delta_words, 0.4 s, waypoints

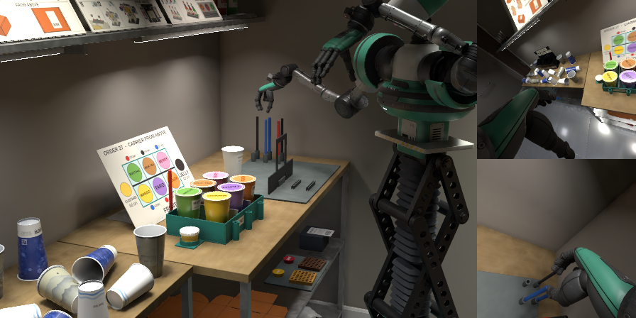R 110 495 2677, -10 99 8, -71 -13 69, 29, tips 15 25 124, 23 69 125, 6 69 126, -10 41 66, -21 39 59. L 256 224 1650, 0 100 0, 94 0 35, 96, tips 15 12 123, 21 -106 124, 4 -106 125, -13 -107 122, -28 -104 102. Base. Camera 754, 0 26 97, 100 1 0

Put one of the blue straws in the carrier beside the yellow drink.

R right 7 down 22 away 7 tipaway 0 close 1t500500500i501500500m500500500r500500499l500500499 L near 1 tipaway 0 B500500500
